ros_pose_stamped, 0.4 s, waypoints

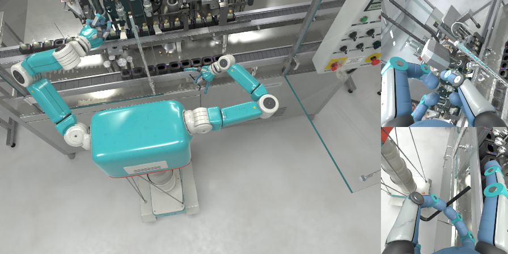R 315 -296 1036, 5 74 -67, 83 -40 -38, 0, tips 0 -6 111, 80 0 120, 0 8 111, -87 0 116. L 323 23 1511, 75 -63 -17, -65 -75 -11, 6, tips 0 0 123, 19 0 91, 0 -20 91, -19 0 91. Camera -507 -191 2317, 40 -3 -92, -16 -99 -4
right_pose: {position: {x: 0.3148, y: -0.2958, z: 1.0363}, orientation: {x: -0.809, y: -0.421, z: -0.215, w: 0.348}}
right_gripper: {position: 0.0001}
right_thumb: {thumb_x: 0.0000, thumb_y: -0.0058, thumb_z: 0.1106}
right_index: {index_x: 0.0803, index_y: 0.0000, index_z: 0.1197}
right_middle: {middle_x: 0.0000, middle_y: 0.0077, middle_z: 0.1106}
right_ring: {ring_x: -0.0871, ring_y: 0.0000, ring_z: 0.1161}
left_pose: {position: {x: 0.3228, y: 0.0234, z: 1.5108}, orientation: {x: 0.704, y: -0.300, z: 0.615, w: 0.187}}
left_gripper: {position: 0.0064}
left_thumb: {thumb_x: 0.0000, thumb_y: 0.0001, thumb_z: 0.1230}
left_index: {index_x: 0.0194, index_y: 0.0000, index_z: 0.0909}
left_middle: {middle_x: 0.0000, middle_y: -0.0197, middle_z: 0.0913}
left_ring: {ring_x: -0.0194, ring_y: 0.0000, ring_z: 0.0909}

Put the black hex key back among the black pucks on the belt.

right_pose: {position: {x: 0.3400, y: -0.3016, z: 1.0516}, orientation: {x: -0.794, y: -0.508, z: -0.245, w: 0.229}}
right_gripper: {position: 0.0005}
right_thumb: {thumb_x: 0.0000, thumb_y: -0.0018, thumb_z: 0.1076}
right_index: {index_x: 0.0800, index_y: 0.0000, index_z: 0.1199}
right_middle: {middle_x: 0.0000, middle_y: 0.0037, middle_z: 0.1086}
right_ring: {ring_x: -0.0878, ring_y: 0.0000, ring_z: 0.1158}
left_pose: {position: {x: 0.3224, y: 0.0234, z: 1.5109}, orientation: {x: 0.704, y: -0.301, z: 0.615, w: 0.187}}
left_gripper: {position: 0.0066}
left_thumb: {thumb_x: 0.0000, thumb_y: 0.0003, thumb_z: 0.1231}
left_index: {index_x: 0.0198, index_y: 0.0000, index_z: 0.0913}
left_middle: {middle_x: 0.0000, middle_y: -0.0198, middle_z: 0.0912}
left_ring: {ring_x: -0.0198, ring_y: 0.0000, ring_z: 0.0913}
